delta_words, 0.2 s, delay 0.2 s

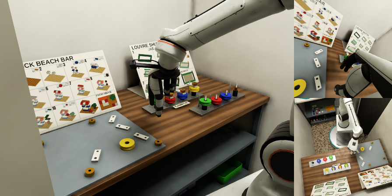R 33 381 773, 0 100 3, -11 -3 99, 64, tips 22 24 177, 34 109 178, 9 109 178, -14 57 94, -30 55 84. Base. Camera 1330, 0 41 91, 100 1 0

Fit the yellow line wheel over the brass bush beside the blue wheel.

R left 80 down 21 near 65 tipnear 1 ccw 4 close 1t500500500i500499500m500499500r500500500l500500500 B500500500
